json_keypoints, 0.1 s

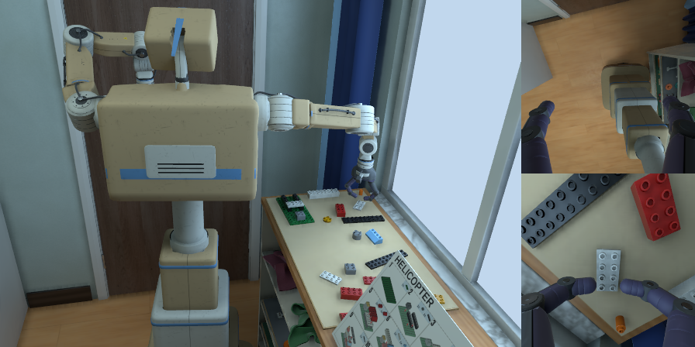R 281 -642 911, 0 0 -100, 52 85 0, 25, tips 0 -21 130, 0 21 130. L 373 166 1182, 0 0 -100, 0 -100 0, 126, tips 0 75 146, 0 -74 147. Base. Camera -1301 -145 1857, 88 -6 -46, -5 -100 3
{"right": {"points": [280.8, -641.8, 1030.7, 269.3, -660.8, 910.7, 292.6, -622.7, 910.8], "thumb": [0.0, -20.7, 129.5], "index": [0.0, 20.6, 130.4]}, "left": {"points": [373.4, 166.4, 1301.8, 373.2, 93.4, 1181.8, 373.2, 239.5, 1181.9], "thumb": [0.0, 74.6, 146.0], "index": [0.0, -74.1, 146.5]}, "base": [0.0, 0.0, 0.000]}

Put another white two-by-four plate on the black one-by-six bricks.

{"right": {"points": [281.5, -642.1, 1027.5, 269.8, -661.0, 907.5, 293.2, -622.9, 907.5], "thumb": [0.0, -20.1, 129.1], "index": [0.0, 19.9, 130.7]}, "left": {"points": [374.2, 166.1, 1301.5, 373.9, 93.2, 1181.4, 373.9, 239.3, 1181.6]}, "base": [0.1, -0.1, 0.001]}
